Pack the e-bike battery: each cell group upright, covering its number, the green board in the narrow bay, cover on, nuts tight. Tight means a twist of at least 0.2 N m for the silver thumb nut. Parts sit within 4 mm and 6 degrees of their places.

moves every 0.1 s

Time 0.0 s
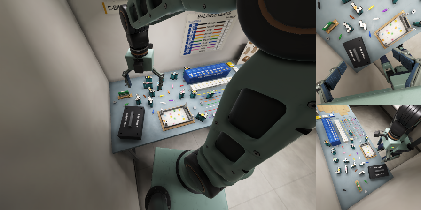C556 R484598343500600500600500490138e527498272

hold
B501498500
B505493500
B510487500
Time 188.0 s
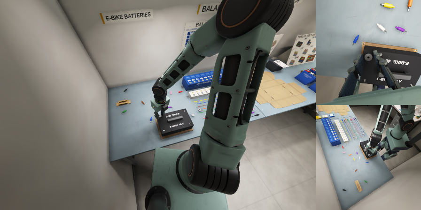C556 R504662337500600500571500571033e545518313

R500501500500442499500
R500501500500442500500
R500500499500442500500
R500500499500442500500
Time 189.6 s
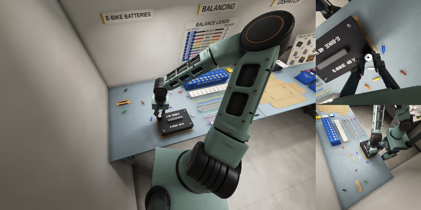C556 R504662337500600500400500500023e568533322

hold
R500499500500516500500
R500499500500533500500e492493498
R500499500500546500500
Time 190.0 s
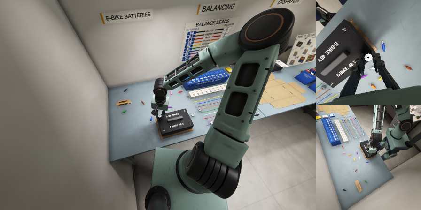C556 R504662337500600500401500516023e566532321

R500499500500555500500
R500499500500558500500
R500499500500558500500e483487493
R500499500500559500500
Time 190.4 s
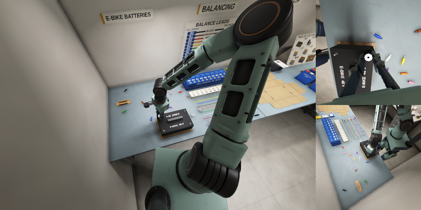C556 R504662337500600500453500588022e558526319

R500499500500559500500
R500499500500558500500
R500499500500558500500
R500498500500559500500e482489492
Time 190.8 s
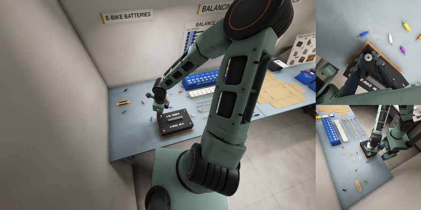C556 R504662337500600500529500596022e549520315

R500498500500558500500
R501498500500558501500
R501498500500559501500
R501498500500558500500
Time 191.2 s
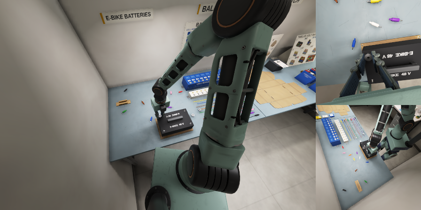C556 R504662337500600500592500538022e540516312

R501498500500559500500
R501498500500558500500e483494492
R501498500500558500500
R501498500500558500500
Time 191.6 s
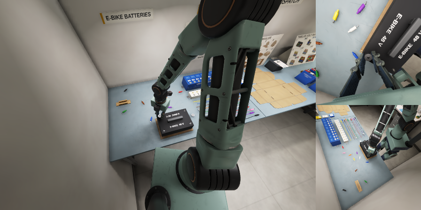C556 R504662337500600500583500444022e532514309

R501498500500559500500
R501498500500559500500
R500498499500556499500e484497492
R500500500500482500500
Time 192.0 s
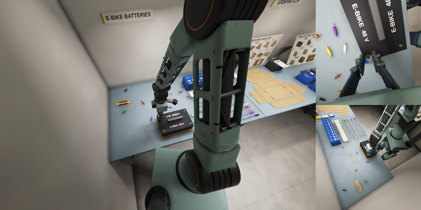C556 R505662337500600500510500401024e524513306

hold
hold
hold
hold
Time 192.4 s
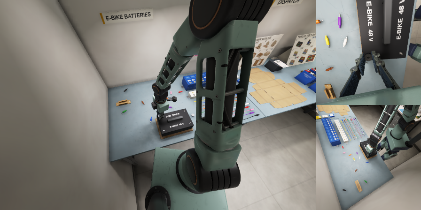C556 R504662337499600500544500410022e528513307

R500500500500500500512
hold
hold
hold
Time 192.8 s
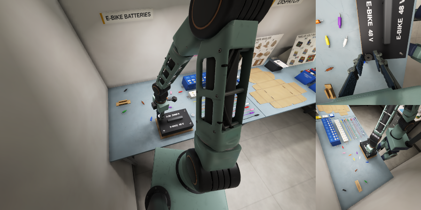C556 R504662337499600500544500410035e528513307

hold
hold
R500492500
R501484500
R506477501500497500500
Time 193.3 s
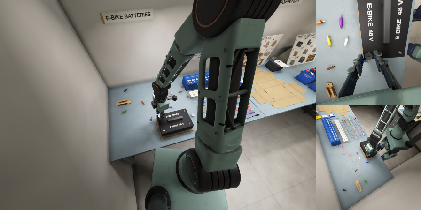C556 R504659337499600500544500410035e529511305

R513474504500493500503
R528479509500485500500
R543489513500478500500
R553497517500473500500
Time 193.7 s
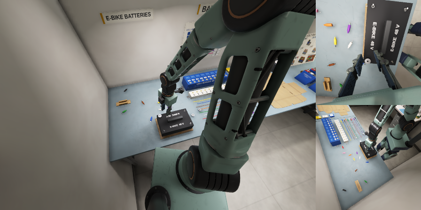C556 R516650341499600500562501422038e540507298

R557500518500471499500
R559501518500468499500
R560501519500466499500
R561500519500466499500
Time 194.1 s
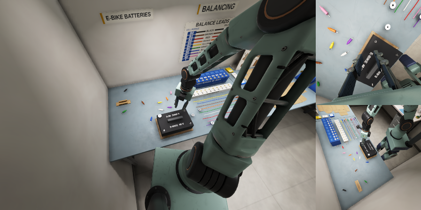C556 R541650349499600500591501458038e555510299

R560500518500466499500
R558501517500468499500
R559501518501470499500e540516497
R555502517501474499500
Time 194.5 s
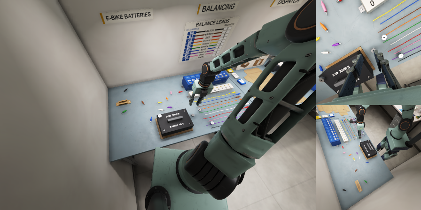C556 R567651357500600500600500506038e573516298

R548504514500480500500
R537511511500487500500
R526518508501493499500
R513527505501497499500
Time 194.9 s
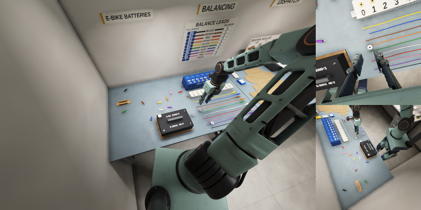C556 R584655362499600500596501527038e584524300

R503532502500499499500
R499534501
R499531500
R500524499
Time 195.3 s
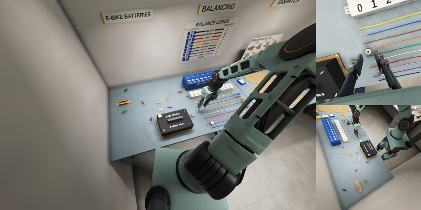C556 R585669362499600499596501528038e587532307

R500515500
R500506500
hold
hold
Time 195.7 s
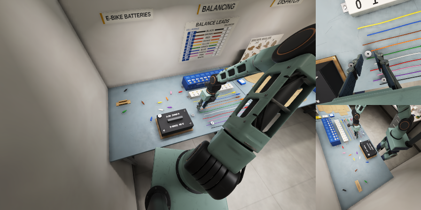C556 R585673362500600500596500528038e587534309

R500500500
hold
hold
R500504500
R499509500e504507503
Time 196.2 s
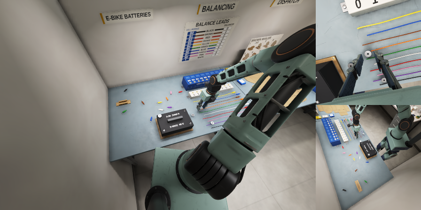C556 R585675362500600500596500528038e587534309

R499515501
R500517501
R500514500
R499509500
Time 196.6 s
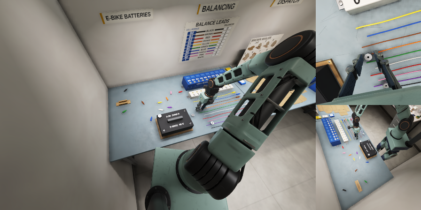C556 R585681362500600500596500528038e588539312

hold
hold
hold
R500500500500500500473
hold
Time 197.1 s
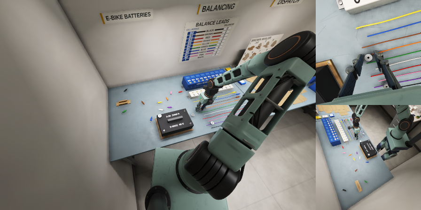C556 R585681362500600500596500528038e588539313

hold
hold
hold
hold
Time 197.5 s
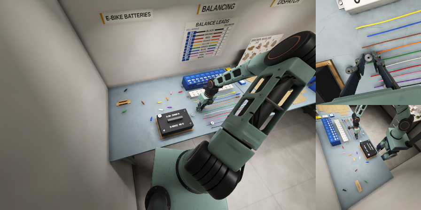C556 R585681362500600500596500528023e588539313

hold
hold
R500493500
R500484500
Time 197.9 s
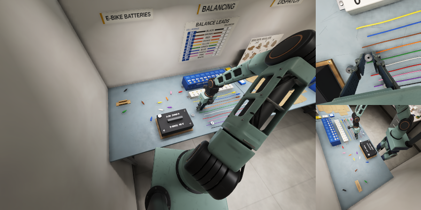C556 R585679362500600500596500528023e588538312

R500472499
R500462500
R500456500
R499455499
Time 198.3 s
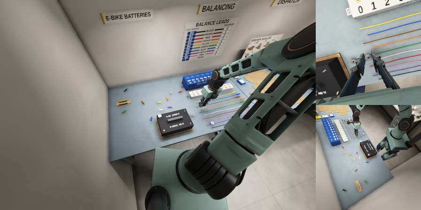C556 R585663362500600500596500528023e586529305

R493463497500497500500
R486473495500492500500
R481483493499477500500e499491487
R479492493499461500500
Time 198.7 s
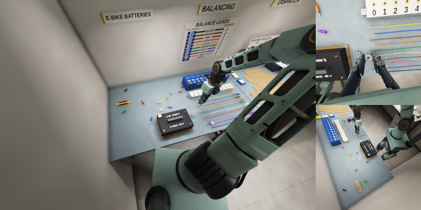C556 R578652360501600500586500551023e583521298

R479498492499452501500
R478499493500450501500
R478500492500449500500
R478500492500450500500e510505497
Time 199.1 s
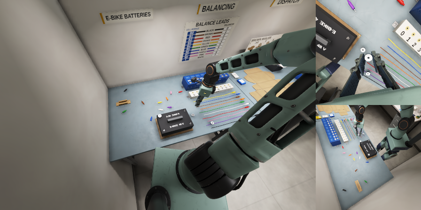C556 R570651357500600500536500593023e585521295

R478500492499450500500e512507497
R479501492500450500500e511508498
R478501492500450500500
R477500492499451501500
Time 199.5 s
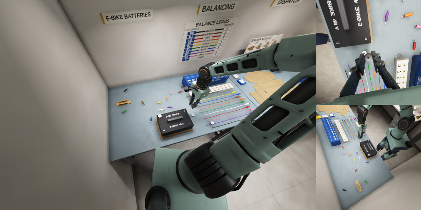C556 R559652353500600500453500588023e590524294

R478501493499454500500
R480503493500460500500
R482507494500471501500e505509506
R485510494500483501500e504509508
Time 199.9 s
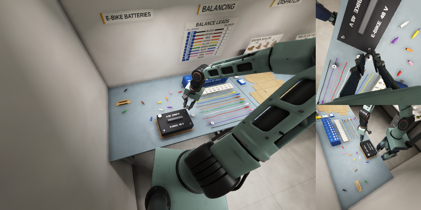C556 R551654350500600500415500553023e592528296

R491511496500492500500e501507509
R495510498e500505508
R499507499
hold
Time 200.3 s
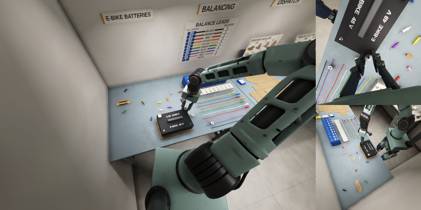C556 R549657349500600500413500549023e593530299

R500500500
hold
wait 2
R500501501
R499503501
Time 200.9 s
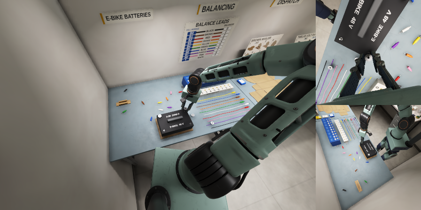C556 R549658349500600500413500549023e592531299

R498504501
R499504500
R500504500
R500504500
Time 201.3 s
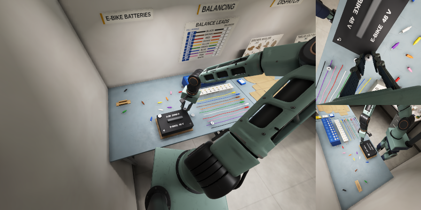C556 R548659349500600500413500549023e592531301

R500504500
R500500500
hold
hold
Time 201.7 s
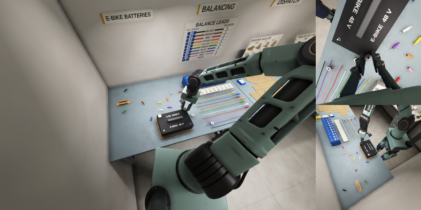C556 R548660349500600500413500549022e592532301

hold
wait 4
R500501500
R500502500
R500503500
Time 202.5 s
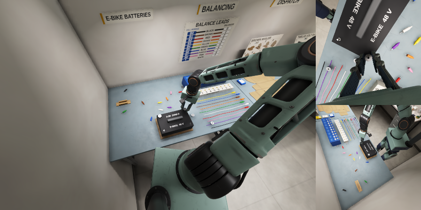C556 R548660350500600500413500549022e592532301

R500503500
hold
hold
hold
hold
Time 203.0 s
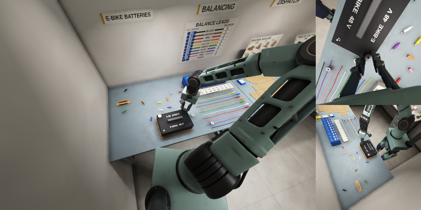C556 R548661349500600500413500549022e592532302

R500501500
R500502500
R499503500
hold
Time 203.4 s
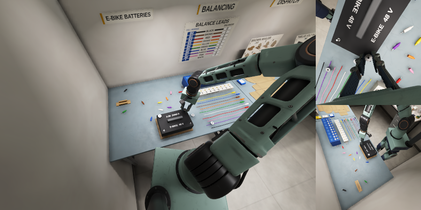C556 R548662349500600500413500549022e592532302

R499503500
R500503500
hold
hold
hold
R500502500
hold
R500500500
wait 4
R500500500500516500500
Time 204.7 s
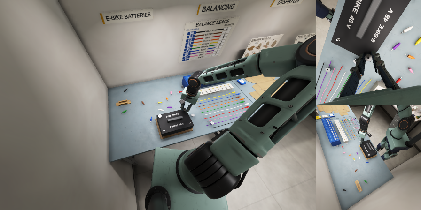C556 R549661349500600500413500549022e592532302

R501500500500533500500
R501500501500546500500
R501500501500555500500e482487503
R501500501500558500500
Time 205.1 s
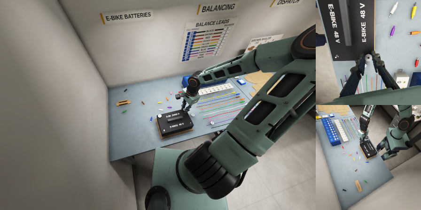C556 R549662350500600500451500587022e586527303

R501500501500558500500
R501500501500559500500e479488504
R501500501500559499500
R501500501500558500500
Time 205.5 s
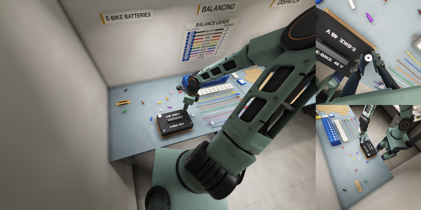C556 R548662350500600500546500589022e577522305

R501500501500558500500e480491503
R501500501500559500500
R501500501500558500500
R501500500500558500500
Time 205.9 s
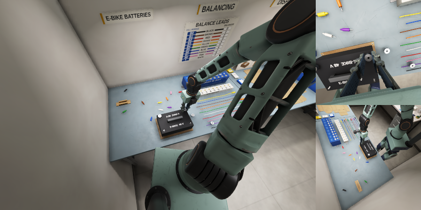C556 R549662350500600500598501521022e567518306

R501500500500559500500
R501500500500558500500e481495503
R501500500500559500500
R501500500500558500500
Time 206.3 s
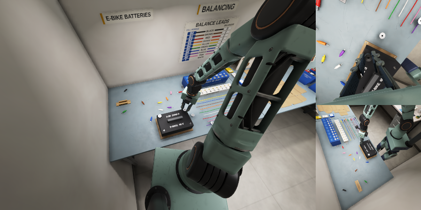C556 R549662350500600500578500437022e558516307

R501500500500558500500
R501500500500558500500
R501500499500558500500e482498502
R500500499500558500500
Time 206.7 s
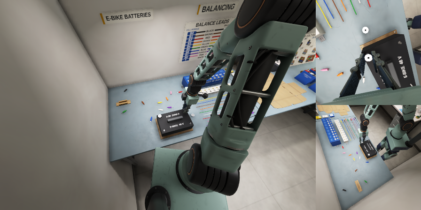C556 R550662350500600500500500400022e550514308

R500500499500558500500
R500500499500558500500
R499500500500557500500e483500502
R499500500500549500500
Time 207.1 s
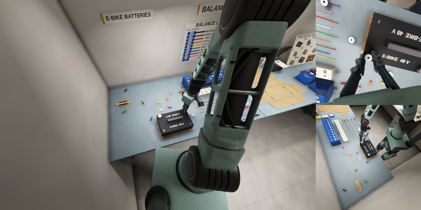C556 R549662349500600500424500435022e541514309

R499500500500540500511
R499500500500522500500
R500500500500507500500
hold
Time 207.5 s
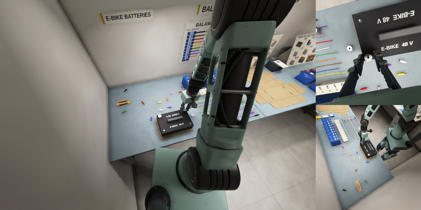C556 R549662349500600500405500468033e538514310

hold
hold
R500500500500483500500
R500500500500466500500
